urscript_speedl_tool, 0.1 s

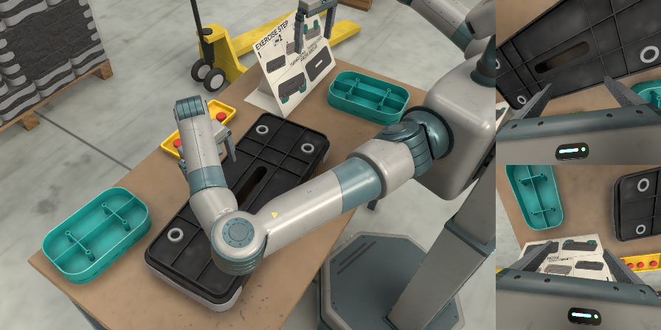R 214 775 1229, 0 100 0, -78 0 -63, 128. L -103 891 752, 12 98 13, -71 18 -68, 128. Base. Camera 1064, -1 75 66, 100 1 0

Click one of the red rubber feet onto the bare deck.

speedl(in_tool([0.000, 0.000, 0.000, 0.00, 0.00, 0.00]), a=5) # right
rq_move(0) # right
speedl(in_tool([-0.145, -0.071, 0.029, -0.07, 0.07, 0.31]), a=5) # left
rq_move(0) # left
set_base([0.000, 0.000, 0.00])
